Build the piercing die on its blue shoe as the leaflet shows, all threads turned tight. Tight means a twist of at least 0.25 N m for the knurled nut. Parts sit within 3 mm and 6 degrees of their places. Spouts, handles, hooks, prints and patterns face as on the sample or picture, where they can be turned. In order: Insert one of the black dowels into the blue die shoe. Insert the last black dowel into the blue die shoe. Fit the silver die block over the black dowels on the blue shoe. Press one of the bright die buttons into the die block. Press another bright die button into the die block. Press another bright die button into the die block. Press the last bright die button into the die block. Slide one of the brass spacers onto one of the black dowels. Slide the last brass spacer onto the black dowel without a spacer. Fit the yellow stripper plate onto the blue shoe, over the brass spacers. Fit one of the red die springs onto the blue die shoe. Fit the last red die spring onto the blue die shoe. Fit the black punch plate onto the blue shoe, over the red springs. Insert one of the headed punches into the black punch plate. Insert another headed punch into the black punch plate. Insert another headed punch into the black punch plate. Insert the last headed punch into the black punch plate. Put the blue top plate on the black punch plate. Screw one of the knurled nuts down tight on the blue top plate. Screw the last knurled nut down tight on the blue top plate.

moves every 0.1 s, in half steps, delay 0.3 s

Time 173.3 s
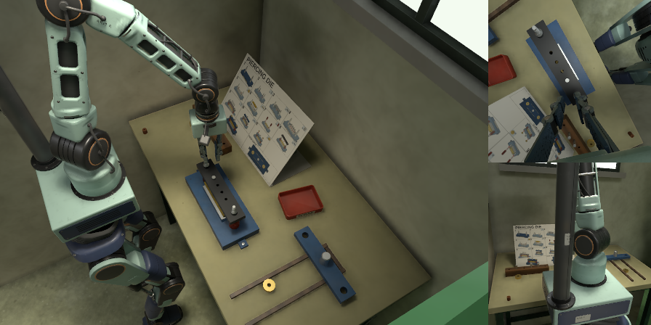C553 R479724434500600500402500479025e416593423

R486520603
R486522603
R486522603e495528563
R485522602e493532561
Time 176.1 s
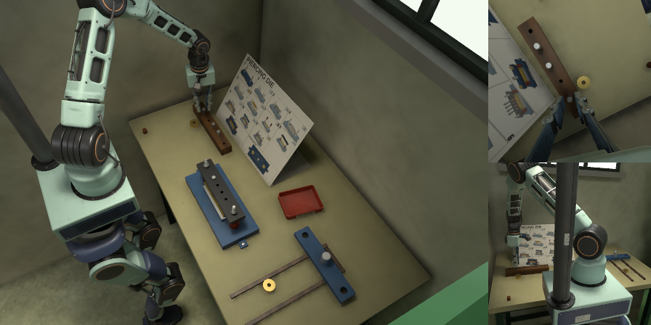C553 R468753509500600500402500478025e417623470

R500500500500500500475
hold
hold
hold
hold
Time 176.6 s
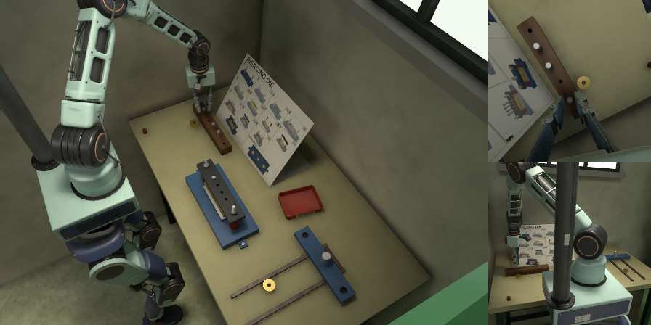C553 R468753509500600500402500478023e417623470

hold
hold
hold
R500486500
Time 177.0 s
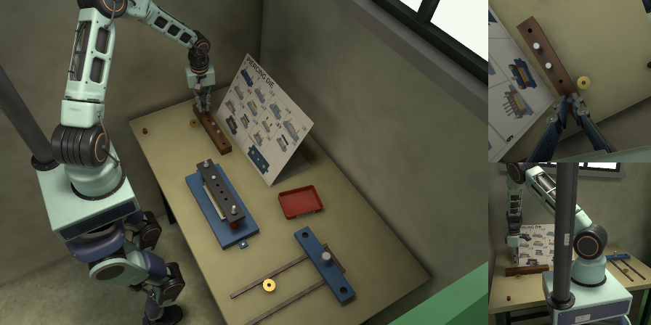C553 R468753509500600500402500478012e417623470

R500470500
R501450498
R502434494e483468476
R512422472e487460464
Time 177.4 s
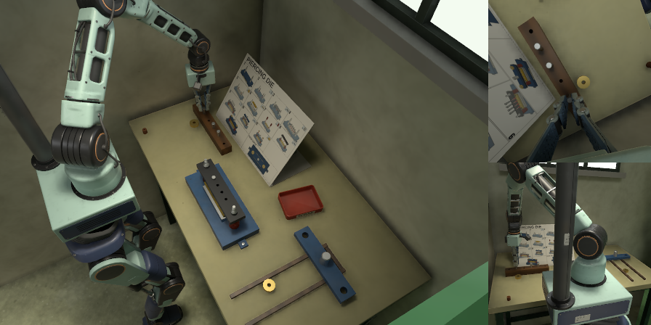C553 R468750509500600500402500478012e417621469

R524422448e496452451
R533434425e505454445
R537450413e509460445
R536464408e512466448
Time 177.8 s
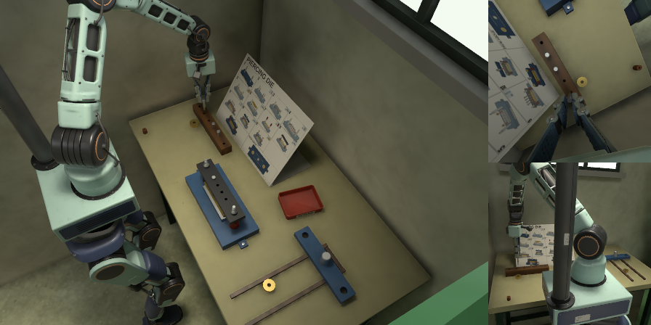C553 R470734503500600500402500478012e414612460

R536472401e511468449
R530480399e511472449
R527484396e511474449
R522484396e507476451
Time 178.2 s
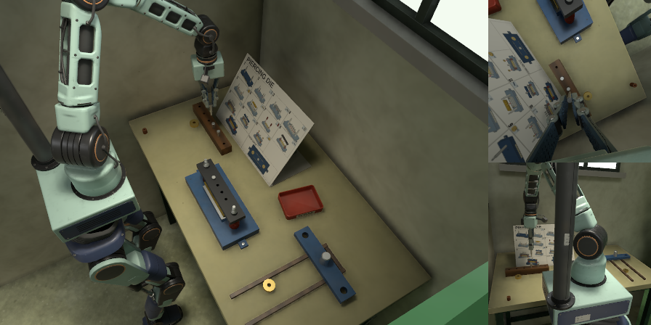C553 R478726483500600500402500478012e417604448

R521484395
R516484394
R512486393
R506486394
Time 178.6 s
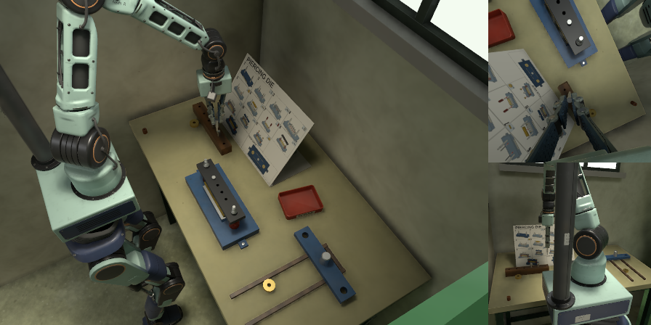C553 R484722460500600501402500478012e419598436

R503488395
R500492392
R497496397497502500500
R496502409
